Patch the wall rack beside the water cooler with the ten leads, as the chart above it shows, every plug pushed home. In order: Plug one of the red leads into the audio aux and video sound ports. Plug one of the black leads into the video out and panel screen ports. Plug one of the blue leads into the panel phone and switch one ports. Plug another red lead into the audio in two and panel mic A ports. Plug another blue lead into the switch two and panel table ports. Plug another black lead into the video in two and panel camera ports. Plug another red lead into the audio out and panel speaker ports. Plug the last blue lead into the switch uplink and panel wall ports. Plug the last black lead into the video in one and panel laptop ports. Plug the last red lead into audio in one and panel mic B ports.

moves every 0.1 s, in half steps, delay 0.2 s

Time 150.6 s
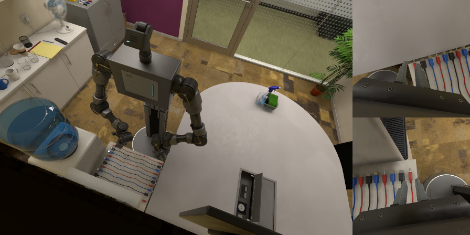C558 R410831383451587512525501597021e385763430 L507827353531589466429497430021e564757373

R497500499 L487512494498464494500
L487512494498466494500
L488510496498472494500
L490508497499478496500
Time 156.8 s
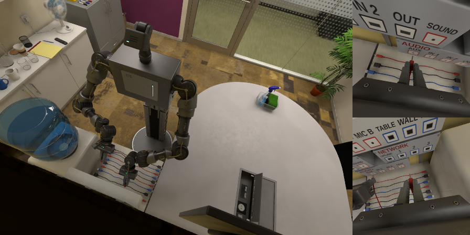C558 R405781335476577441407499536011e362750420 L444806301479579442406500534011e529745344

L501500497
L498500494500502500500
L497500491
L496500489
L495500487
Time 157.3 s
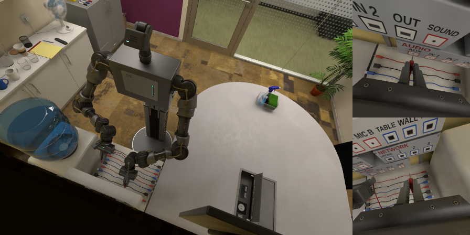C558 R405781335476577441407499536011e362750420 L444806301479579442406500534011e529745343

L495500487
L495500485
L494500483
L493500481
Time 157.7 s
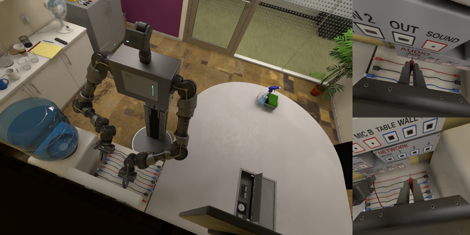C558 R405781335476577441407500536011e362750420 L443806298479579442406500535011e528744343

L492500477
L491500474
L491500474
R497502497 L490500478
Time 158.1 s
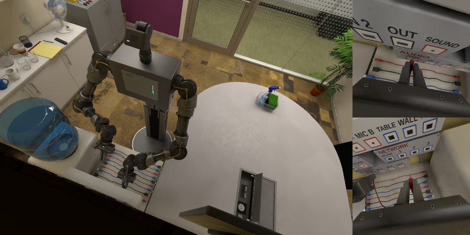C558 R405781335476577441407499536011e362750420 L442806297479579443406500535011e526744343

hold
L493500486
L495500493
L497500497
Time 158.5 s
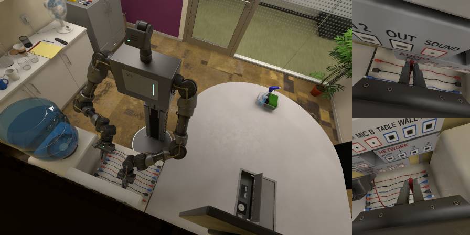C558 R405781336476577441407499536011e362750420 L442806296480580443406501535011e525744343

L498500501
L500500500
R500500500
hold
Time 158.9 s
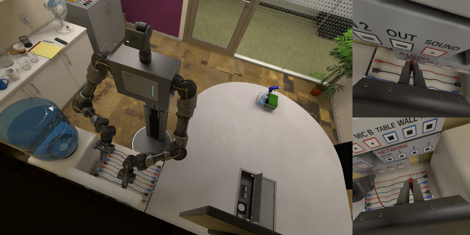C558 R405781335476577441407499536011e362750420 L442807296479579442406500534011e526744343

hold
L500500500500500500510
hold
hold
hold
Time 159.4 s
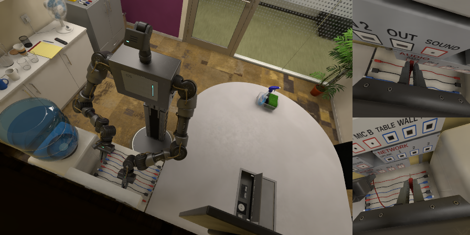C558 R405781335476577441407499536011e362750420 L442806296479579442406500534016e527744343

L503492508
L507478521
L513468538500498500500e525504504
L519466555499496503500
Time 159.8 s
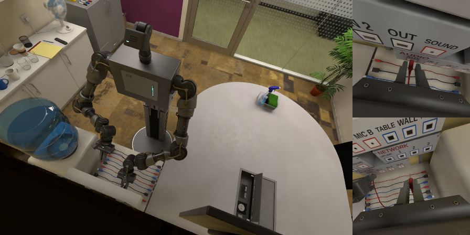C558 R405781335477577441407500536011e362750420 L442805297479579442406500535021e527744343

L527466569497494503500
L534468583499492504500
L544470593502486506500
L554474593506476506500
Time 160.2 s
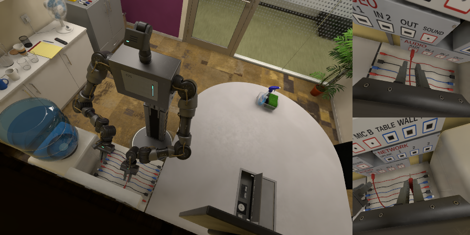C558 R405781335477577441407500536011e362750420 L447798309479578441405499532021e534746345

R511500496 L559482589509470507500
R532500489500498500500 L564486585512466509500
R554500479502498499500 L568494578512464509500
R573500472503498497500 L575504569513464506500e541516532
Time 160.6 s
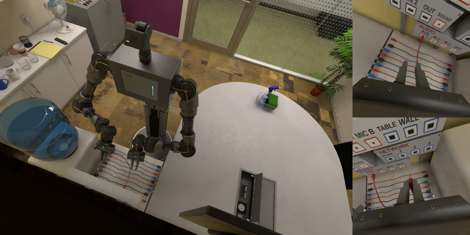C558 R406781334477577441407500536011e362750420 L458793328485580441401492515021e542749350

R585498465503498497500 L582522551512466504500
R594498465 L589544530513466502500
R599498461501498497500 L587558511513470500500
R599502461503496497500 L576560498510476499500
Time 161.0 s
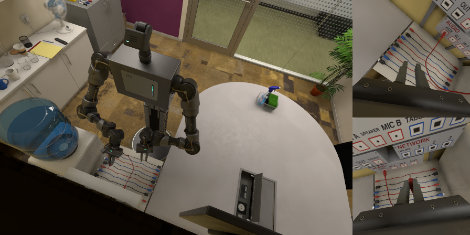C558 R422781328479579442406500535011e372751410 L474795341495584446401487490021e551752355

R583506453 L559550494508482497500
R555512440 L545538495506486498500
R525520432 L528524496504490499500
R497524433498500501500 L512510498
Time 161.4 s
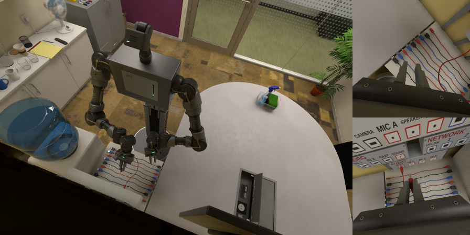C558 R440782319480580443406501534011e388750398 L488806341504588452404490473021e562752361

R482522445
R480516456498500501500
R486512473
R493504487
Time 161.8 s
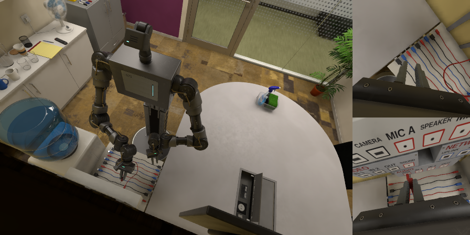C558 R440787306480579443406500534011e397748393 L491809340506588453405491470021e565752363

hold
hold
hold
hold
hold
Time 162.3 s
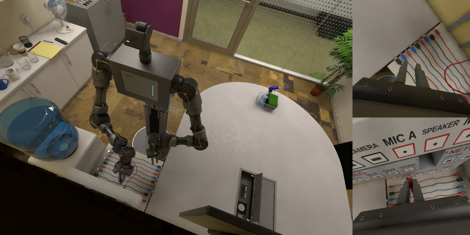C558 R439788303479579442406500534011e397748392 L491808340506588453405491470021e565752363

hold
R499500496498500501500
R497500492
R497500491
R496500489
R495500487
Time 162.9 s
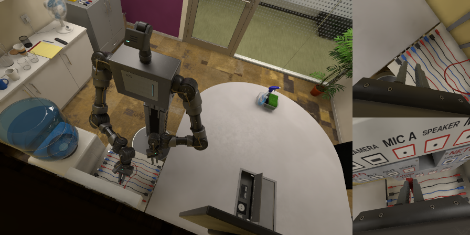C558 R439788303479578442406500534011e397747392 L491808340506588453405490470021e565752363

R495500485
R495500485
R494500483
R493500481
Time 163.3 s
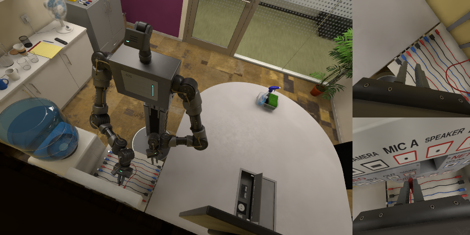C558 R438788300479579442406500534011e398747391 L491808340506588453405491470021e565752363

R493500479
R491500476498500501500
R490500472
hold
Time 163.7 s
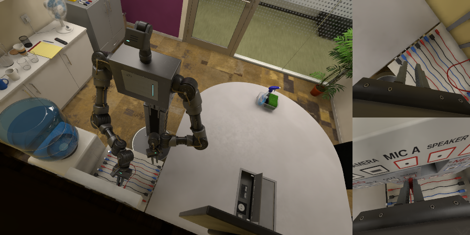C558 R437788298479579443406500534011e400746390 L491808341506588453405490470021e565752363

hold
R495500485
R497500492
R499500498
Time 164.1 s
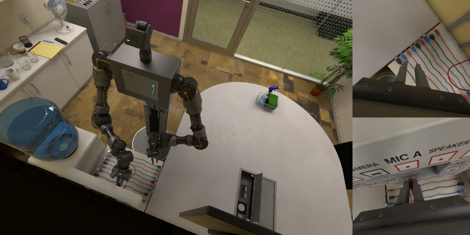C558 R437788297479580443406499534011e401746389 L491808341506588453405490470021e565752363

R501500502
hold
hold
hold
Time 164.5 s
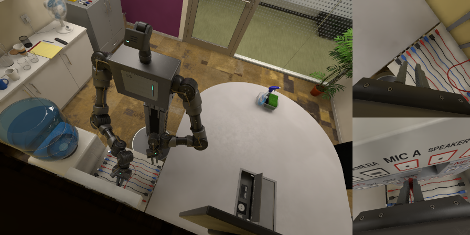C558 R437788297479579442406500534011e399746390 L491808340506588453405491470021e565752363

hold
R501500502500500500510
hold
hold
hold
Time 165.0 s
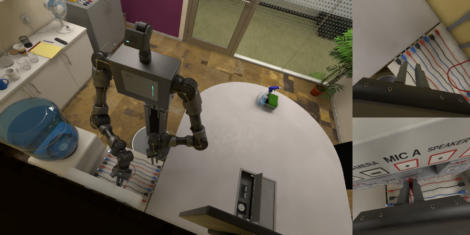C558 R437788297479579442406500534011e399746390 L491809340506588453405491470021e565752363

R503492508
R507478519
R513468536
R519466555504500499500
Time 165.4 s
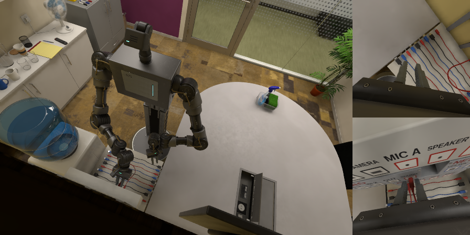C558 R437787298479578442406500534021e399746390 L491808340506588453405491470021e565752363

R522468573508500497500
R525472589511500494500
R519486601512504492500
R507506608513510489500
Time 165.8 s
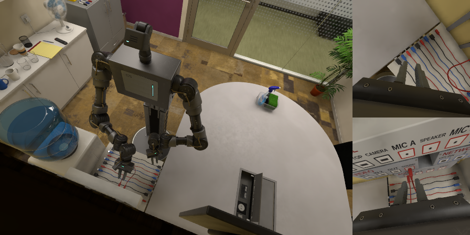C558 R441781309480580443406500533021e396748393 L491809340506588453405490470021e565752363

R492524609512516487500
R483536608512520487500
R477542604510524488500
R472548601508528487500
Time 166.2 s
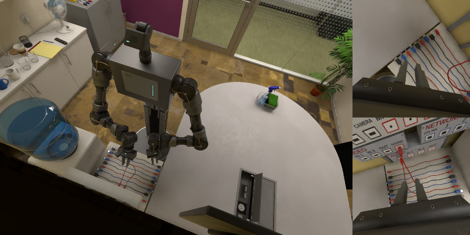C558 R443781330484586451408505539021e393755403 L491809340506588453405490470021e565752363

R465554591507530489500
R457558577506534492500
R451558560503538497500
R448556544502538499500
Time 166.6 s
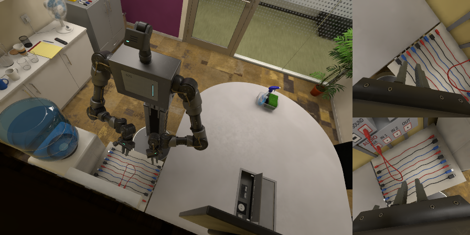C558 R437790351483590459418510556021e383758415 L491808340506588453405490470021e565752363

R446554534501538502500 L502506499500496500500
R448556531501538502500 L503514501499490498500
R451554528499536503500 L505522502499482498500
R453556529499536503500 L508528504501476497500
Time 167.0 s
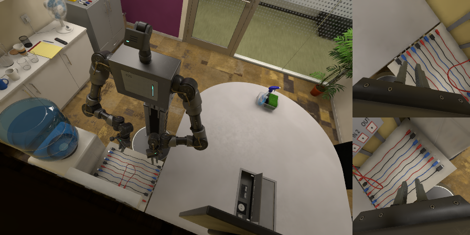C558 R426802361474590466436510576021e375757420 L491809340507588453405491469021e565752363

R457554528499538503508 L510534505502470499508
R461554529499538503500 L510538505501466497500
R466552525497536503500 L510538503499466496500
R471546521498536505500 L508536504499466496500
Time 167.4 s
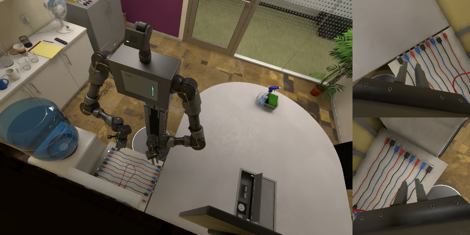C558 R416814367464590474459510591021e372756423 L492815341515588456412492454021e561754365

R477540519501536508500 L510534503498466494500
R481532517504536511500 L508534506497466492500
R483526512504536511500 L508530504497466491500
R486524509506536511500 L508528504497466491500
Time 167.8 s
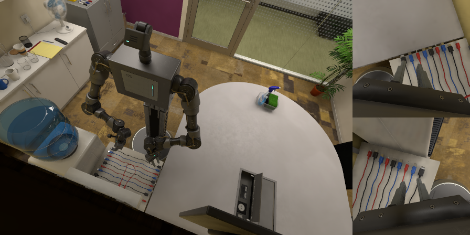C558 R410824372455588484484510598029e374758424 L494822342529587460426494433029e554758367

R488522508508534512500 L508526504496466489500
R487522511508534512500 L508526504498468488500
R489520510508532510500 L507522502498470488500
R491518510509528507500 L505520502499474490500
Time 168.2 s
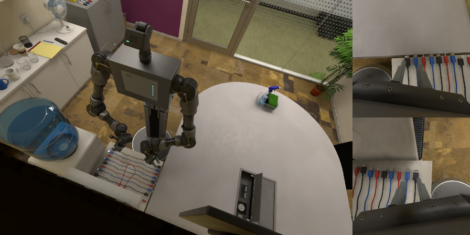C558 R407829374446584500509505599029e383760423 L496829342544584467444497417029e545760370

R492514507506524506500 L503516501499480492500
R494512506505518507500 L503512501500484494500
R495508504503510503500 L503508501499490496500
R498502501503504501500
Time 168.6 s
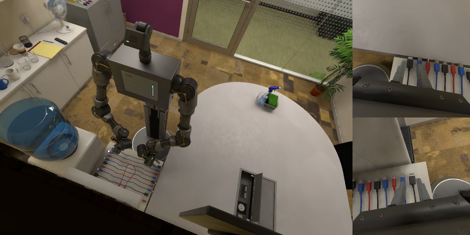C558 R405833376443580517530501596029e390762421 L497833343556580476461500408029e537762372

L500500500500500500500
hold
R500500500
R498502501 L501502502
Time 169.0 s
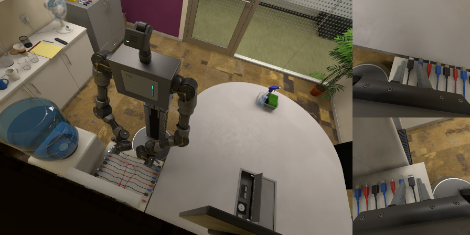C558 R404834377442579522534500594029e393762420 L498834343558578478465500406029e535762372

R493510505 L508510499500498500500
R486520509 L515520499
R488524508 L512524498
R495522504 L506522500
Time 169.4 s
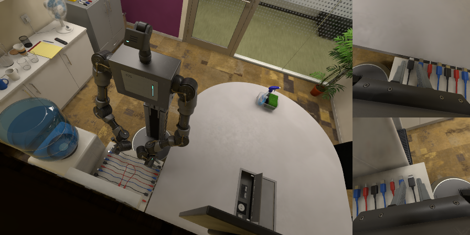C558 R403836377442579521534500594029e393762421 L499836343558579479466500406029e535763373

R501520502 L502520499
R500518500 L502518499
R500512500 L500512500
L500504500
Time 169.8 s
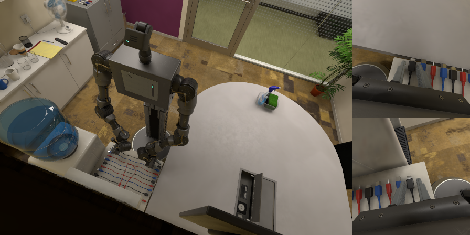C558 R402840378442578522534500594029e395763422 L500840343558579479466500406029e534763374

hold
R500498500499500498471 L500498500500500500471
hold
L500500500
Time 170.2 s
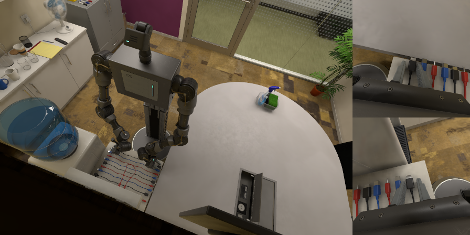C558 R402841378442579521534500594029e396763422 L500841343558579479466500406029e534763374

hold
R501498502 L500498500501500502500
R502488499497494499500 L498486501501506504500
R506474498496486495500 L496474501502514506500
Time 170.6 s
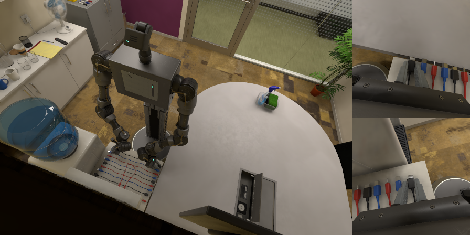C558 R402841378443579521534500594019e395763422 L500841343558579479466500406019e534763374

R506462498495480491500 L494462502503520508500
R508456497494476489500 L492456503503524509500
R510456492494474489500 L490454501501528510500
R513458489495470491500 L489454500501530510500
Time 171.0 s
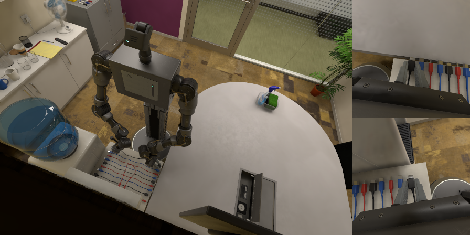C558 R403835378444582512524501597019e389763424 L499835343552582474456500410019e539763373

R516460486495466491500 L488454496503532509500
R518462485497466491500 L487456494503534509500
R517462483497464491500 L486456496503536509500
R518462485497464492500 L486454496503536509500
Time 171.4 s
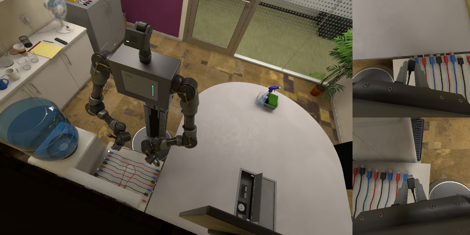C558 R406826375449586497501505600019e379760425 L496825342539586466437497422019e549760369

R517462483497464492500 L486454496503536509500
R519464483497464491500 L485456495503536509500
R517464483499464490500 L487456494505536509500
R520462484499462492500 L485454495507536508500
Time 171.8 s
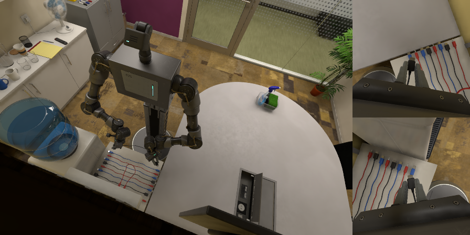C558 R410818372457589483476507597019e372757425 L493816342522589460419494441019e557757367

R522458484497462492500 L486452496506538506500
R523456481498464494500 L488450496504536505500e522508537
R525450481497464497500 L491444493499536504500e516508533
R529444479495462498500 L491440493498536501500e511506526
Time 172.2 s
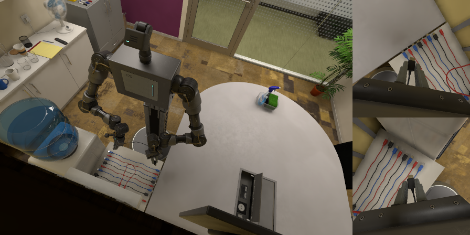C558 R414810368469591471451511587019e368756427 L490806341507591460407491465019e563757371

R532438476494462500500 L492436490495536498500
R536434475492464501500 L492434490492536496500
R539430473490464501500 L493430487490534495500
R540426469491464503500 L493426481488534496500
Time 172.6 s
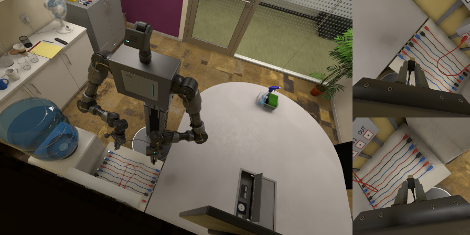C558 R421798364479590461430514570019e366755426 L489793339495591458401490490019e566758377

R540426456491466505500 L487424464486534496500
R539428442491468510500 L478426444484532497500
R533436431492474513500 L471434423482524496500
R524446424493478517500 L465442408480518497500
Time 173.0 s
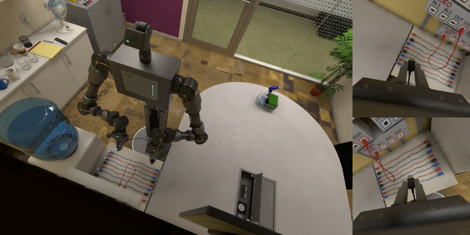C558 R429783356488586451414516549019e369754421 L486777334487587453401493516019e565758376

R517456422494484519500 L463452403480516499500
R514462425493488517500 L464464405483512500500
R506468434496492512500 L467480408487510500500
R499476445496496508500 L469496413
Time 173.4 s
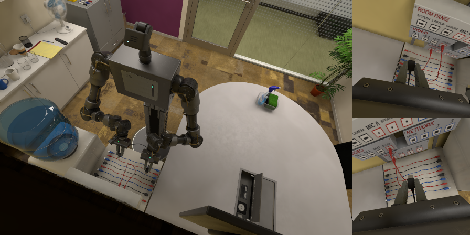C558 R434772340485582445407506535019e377753409 L479766315481581444405498530019e556758369

R492484454 L471512425497504499500
R488490462498502501500 L474518433
R489496470 L481520445500500500500
R492496477497502499500 L486516460
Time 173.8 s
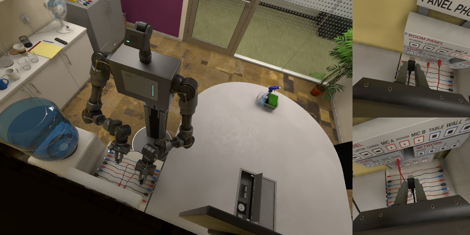C558 R433767329482580443405502532019e383750401 L473766298479578442406500534019e541760368

L493510479500500500500
R499498498
hold
hold
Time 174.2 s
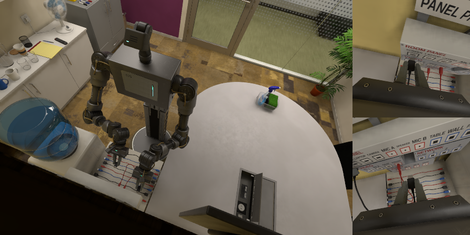C558 R432767325482580443406503534019e384750401 L470769290479579442406500534019e533761369

hold
L499502496
L497502492502500499500
L495500491
L494498489
